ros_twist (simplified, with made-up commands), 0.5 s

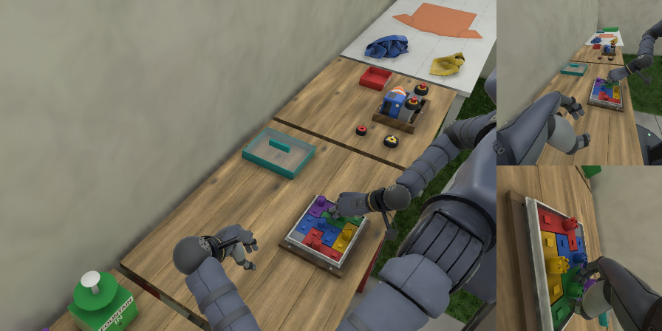R 379 -131 58, 35 -37 -86, 73 68 0, 34, tips 14 23 124, 24 71 125, 6 71 125, -10 41 64, -21 39 58. L 401 301 264, -39 -37 -84, -69 73 0, 34, tips 15 -22 124, 24 -71 125, 6 -71 125, -10 -41 65, -21 -39 60. Base. Camera 50 727 1054, 48 -56 -67, -75 -67 2

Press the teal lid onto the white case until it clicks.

right_twist: {linear: {x: 0.009, y: -0.003, z: 0.069}, angular: {x: 0.02, y: 0.02, z: -0.04}}
right_gripper: {position: 0.036}
right_thumb: {thumb_x: 0.000, thumb_y: 0.000, thumb_z: 0.000}
right_index: {index_x: 0.000, index_y: 0.003, index_z: 0.000}
right_middle: {middle_x: 0.000, middle_y: 0.002, middle_z: 0.000}
right_ring: {ring_x: 0.000, ring_y: -0.002, ring_z: 0.003}
right_little: {little_x: -0.001, little_y: 0.000, little_z: 0.002}
left_twist: {linear: {x: 0.000, y: 0.000, z: 0.000}, angular: {x: 0.00, y: 0.00, z: 0.00}}
left_gripper: {position: 0.034}
left_thumb: {thumb_x: 0.000, thumb_y: 0.000, thumb_z: 0.000}
left_index: {index_x: 0.000, index_y: 0.000, index_z: 0.000}
left_middle: {middle_x: 0.000, middle_y: 0.000, middle_z: 0.000}
left_ring: {ring_x: 0.000, ring_y: 0.000, ring_z: 0.000}
left_little: {little_x: 0.000, little_y: 0.000, little_z: 0.000}
cmd_vel: {linear: {x: 0.000, y: 0.000}, angular: {z: 0.000}}
